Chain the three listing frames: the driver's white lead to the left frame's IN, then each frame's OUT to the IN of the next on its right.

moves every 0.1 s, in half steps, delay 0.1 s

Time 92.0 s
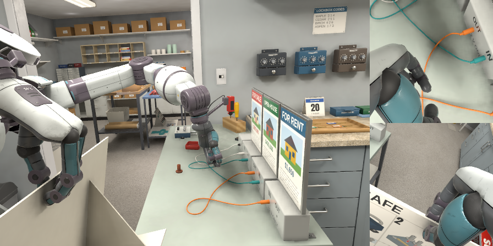C514 R446546344488599502598512482000t521544652i529560653m506562653e345544290 L524595467526575439504436423012t524465633i526418636m509446593e448515570

B519524518
L504504507 B524529522
B527533525
B529536527
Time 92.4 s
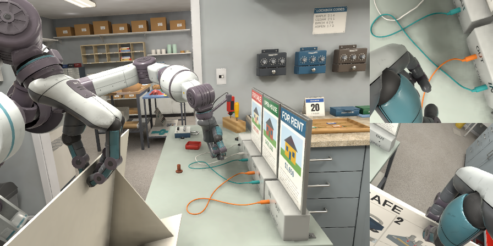C514 R459546359488599501598512487000t521544652i529560653m506562654e361544300 L531595486529575440508436423012t524465633i526418636m509446593e450515584

B530538528
B531539529
B531539529
B530537528
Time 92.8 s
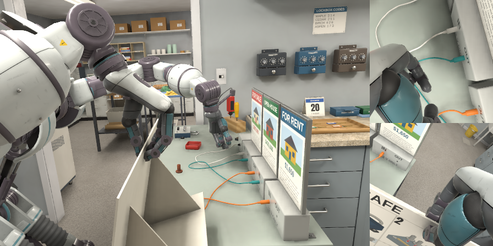C514 R479546385488599500599512495000t521544652i529560653m506562654e385544319 L540595517533575443514436424012t524465633i526418636m509446593e452515609

B528534526
B525530523
B521526520
L497498496500500500500 B516521516
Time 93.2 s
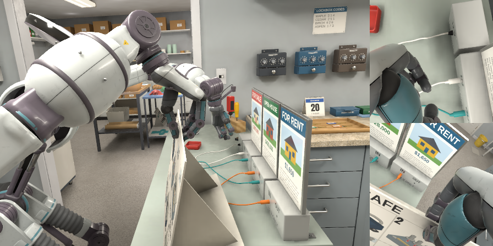C514 R496546412488599499599513502000t521544652i529560653m506562654e407544338 L547595548537575445519436426012t524465633i526418636m509446593e452515633

Rt503529488i499481491m501490494 B512515511
B507508506
hold
Rm500489493
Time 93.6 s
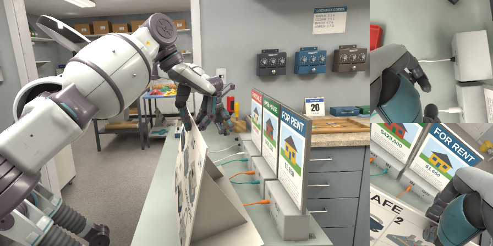C514 R502546425488599498599512505000t522544652i530560653m507562653e417544347 L550595563539575446522435427012t524465633i526418636m509446593e451516644

hold
hold
hold
hold
